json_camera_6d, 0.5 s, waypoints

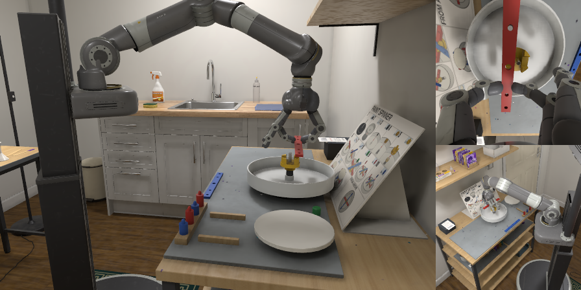R 255 -10 1049, -1 97 26, -98 -6 20, 14, tips 0 -22 158, 30 98 176, 0 16 160, -30 103 174. Base. Camera 416, -2 -97 -25
{"arm": {"position": [0.255, -0.010, 1.049], "rotation": [-0.210, 0.254, -0.944, -0.978, -0.064, 0.200], "gripper": 0.014, "thumb": [0.000, -0.022, 0.158], "index": [0.030, 0.098, 0.176], "middle": [0.000, 0.016, 0.160], "ring": [-0.030, 0.103, 0.174]}, "base": [0.000, 0.000, 0.000]}

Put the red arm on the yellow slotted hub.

{"arm": {"position": [0.257, -0.003, 1.048], "rotation": [-0.201, 0.247, -0.948, -0.980, -0.058, 0.192], "gripper": 0.000, "thumb": [0.000, -0.006, 0.149], "index": [0.030, 0.098, 0.176], "middle": [0.000, -0.010, 0.144], "ring": [-0.030, 0.108, 0.170]}, "base": [0.000, 0.000, 0.000]}
